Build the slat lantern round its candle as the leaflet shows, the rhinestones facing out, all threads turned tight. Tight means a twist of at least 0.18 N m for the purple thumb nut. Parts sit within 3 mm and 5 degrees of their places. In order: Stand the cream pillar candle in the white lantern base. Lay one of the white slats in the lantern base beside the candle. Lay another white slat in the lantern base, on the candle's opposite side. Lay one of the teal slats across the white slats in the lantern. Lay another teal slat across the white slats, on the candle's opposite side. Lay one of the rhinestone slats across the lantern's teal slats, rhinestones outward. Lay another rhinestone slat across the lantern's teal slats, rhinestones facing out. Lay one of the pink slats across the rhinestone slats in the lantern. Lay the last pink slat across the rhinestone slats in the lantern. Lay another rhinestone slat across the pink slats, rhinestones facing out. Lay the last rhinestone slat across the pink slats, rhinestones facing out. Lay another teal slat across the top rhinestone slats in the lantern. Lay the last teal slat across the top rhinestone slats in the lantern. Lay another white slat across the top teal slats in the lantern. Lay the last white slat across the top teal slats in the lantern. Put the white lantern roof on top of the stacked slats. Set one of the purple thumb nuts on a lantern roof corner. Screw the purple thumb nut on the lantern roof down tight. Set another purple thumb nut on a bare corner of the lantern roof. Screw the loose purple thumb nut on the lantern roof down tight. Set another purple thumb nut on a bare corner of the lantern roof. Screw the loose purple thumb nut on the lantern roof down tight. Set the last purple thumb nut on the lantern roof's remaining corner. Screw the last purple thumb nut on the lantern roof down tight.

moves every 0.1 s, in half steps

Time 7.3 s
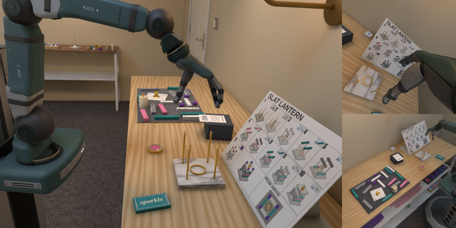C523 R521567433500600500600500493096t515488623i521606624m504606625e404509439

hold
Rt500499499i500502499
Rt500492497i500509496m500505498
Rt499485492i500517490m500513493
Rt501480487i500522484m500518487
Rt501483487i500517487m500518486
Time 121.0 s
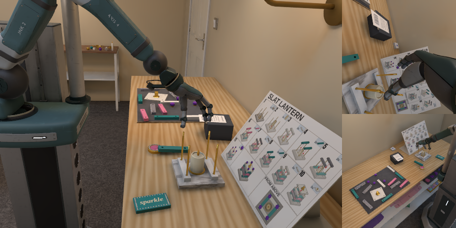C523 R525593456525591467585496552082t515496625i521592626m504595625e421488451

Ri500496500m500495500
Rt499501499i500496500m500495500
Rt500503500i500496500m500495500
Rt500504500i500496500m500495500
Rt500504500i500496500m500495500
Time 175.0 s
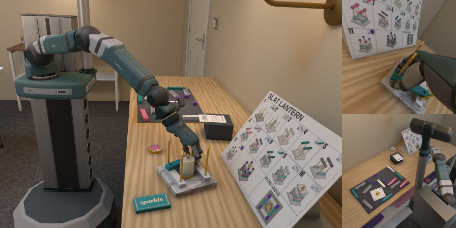C523 R524624451524596516559499419026t515526624i521566626m504568625e424538508

Ri500494499m500495500
Rt500504500i500493499m500496500
Rt500504500i500499499m500496500
Rt500499500i500499500m500501500
Rt500506498i500495498m500499499
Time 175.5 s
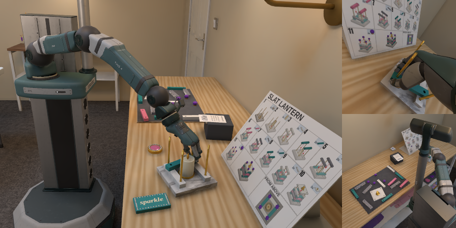C523 R523624451524596516559499419020t515529624i521564626m504564625e424538508

Rt501513496i500490497m500497499
Rt501517495i499487496m500494499
Ri499488496m500494498
Ri499488496
Rt502516495
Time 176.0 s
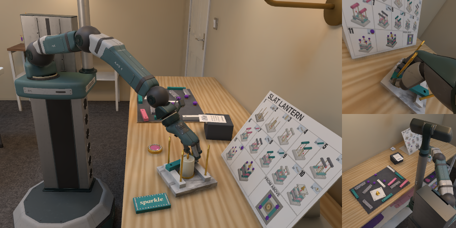C523 R524624451524596516559499419017t515531624i521562625m504563624e424538508

hold
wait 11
R500492500
R501484502
R501478502
R500478500t501510497i500491497m500497499
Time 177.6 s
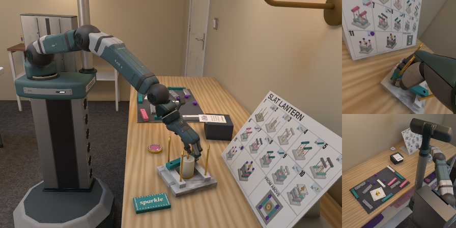C523 R524622451524596516559499419017t515531624i521562625m504564625e424537508

R500480500
R498482501
R498482501i500492498
R500480500t502512497i500491498m500496499
Rt502513496i499489497m500495498
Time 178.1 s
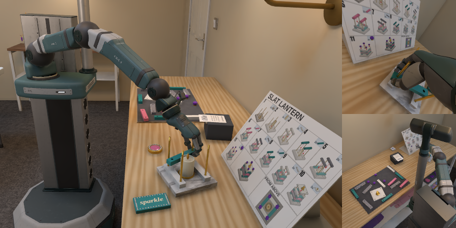C523 R524617451524596516559499419017t515531624i521563625m504564625e423534509

Rt502511497i499491497m500496499
hold
R497498500
hold
R500498500
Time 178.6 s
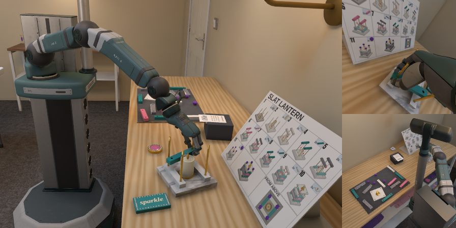C523 R524616451524596516559499419017t515531624i521562625m504564625e423533509

R500488500
R498476501t501511497
R498472501
R498472501
R500470500t502513496i500490497m500495498
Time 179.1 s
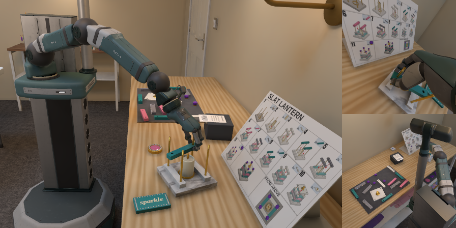C523 R524611451524596516559499419017t515531624i521562625m504564625e422531509

R500470500t501511497i500491497m500496498
R498470501
R498470501
R498472501
R500472500t502512496i499490497m500495498
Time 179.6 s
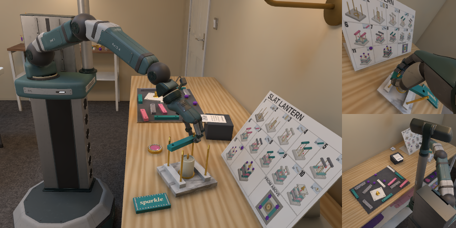C523 R524604451524596516559499419017t515531624i521562625m504564625e421527510

R500470500t502512497i499491497
R498470501t502511497m500496498
R497472500
R499472498
R500470500
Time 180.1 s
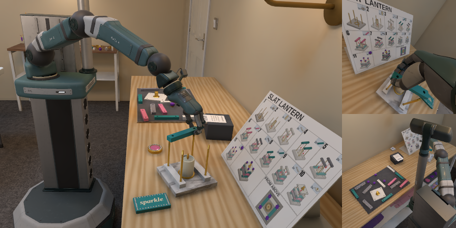C523 R524596451524596516559499419017t516530624i521562625m504563624e420524511

R498474501i500492498m501497499
R500484500
hold
hold
hold
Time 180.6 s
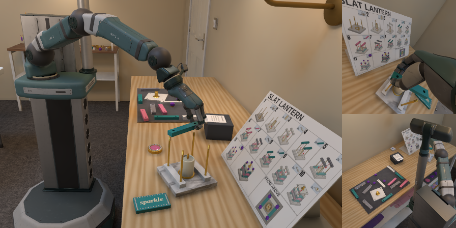C523 R524592451524596516559499419017t516530624i521562625m505563625e420523511

R491480494
R480462485500502500500
R453470465500508500500
R429496445500512500500
R414514434500516500500
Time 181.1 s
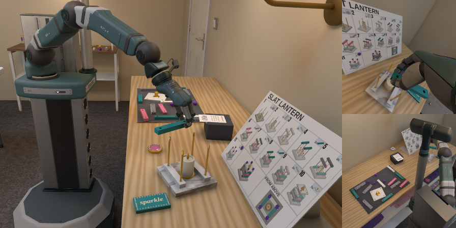C523 R512588442525596514553499415017t516530624i521562625m505563625e414517510

R402522432500518500500
R395524432501518502500
R392526435501518502500
R392526437500518500500
R388526442500518500500
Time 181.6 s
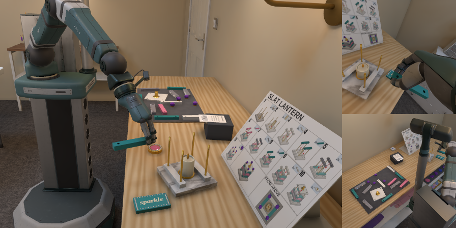C523 R485595425527596510538499407017t516530624i521562625m505563625e403510504

R386526446500518500500t501513497i499490497m500496499
R384526450500518500500t501512497i499491497
R383528456501518502500
R381528460501520502500
R377528465500520500500t501511497m500497499
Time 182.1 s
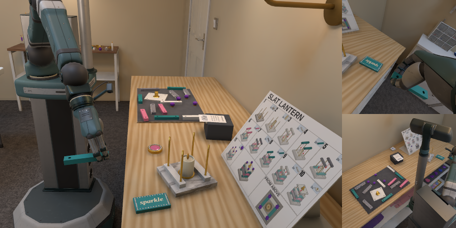C523 R454603413528596505520499402017t516530624i520562625m505563625e391505500

R379528471498520501500
R385526476500518500500t501513496i500491497m500496498
R393524481501516502500t502515495i500489496
R406520486501514502500t502517495i500488496m500495498
R421518490500512500500t502515496i500490497m500496499
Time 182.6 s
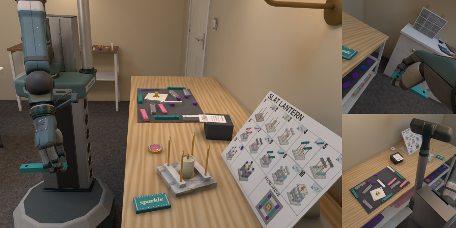C523 R426609408528596501505499400017t516530624i521562625m505563625e381502498

R452512495500508500500t501513496i499491497
Rt501511497i499492498m500497499
R494500499
hold
hold
